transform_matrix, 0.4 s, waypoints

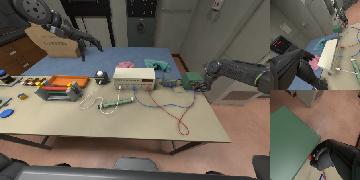R 576 -411 45, 3 57 -82, -5 -82 -58, 7, tips 11 29 104, 20 50 105, 4 47 106, -9 36 47, -18 35 42. L 524 215 318, 5 -8 -100, -78 61 -8, 81, tips 13 10 103, 18 -89 104, 3 -90 105, -11 -90 102, -24 -88 86. Base. Camera 129 2 522, 66 3 -75, 4 -100 0
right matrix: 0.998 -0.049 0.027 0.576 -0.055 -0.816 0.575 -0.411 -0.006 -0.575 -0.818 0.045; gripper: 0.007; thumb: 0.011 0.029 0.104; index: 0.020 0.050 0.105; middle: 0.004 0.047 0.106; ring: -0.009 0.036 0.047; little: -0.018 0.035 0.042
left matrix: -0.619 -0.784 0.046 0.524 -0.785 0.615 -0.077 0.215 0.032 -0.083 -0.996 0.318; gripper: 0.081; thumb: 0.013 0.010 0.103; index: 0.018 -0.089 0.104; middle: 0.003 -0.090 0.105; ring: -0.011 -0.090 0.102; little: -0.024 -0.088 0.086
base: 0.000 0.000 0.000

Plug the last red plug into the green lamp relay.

right matrix: 0.999 -0.046 0.030 0.587 -0.055 -0.817 0.574 -0.410 -0.002 -0.575 -0.818 0.045; gripper: 0.000; thumb: 0.015 0.050 0.096; index: 0.018 0.040 0.101; middle: 0.004 0.036 0.100; ring: -0.009 0.036 0.046
left matrix: -0.619 -0.784 0.044 0.525 -0.785 0.615 -0.078 0.216 0.034 -0.083 -0.996 0.317
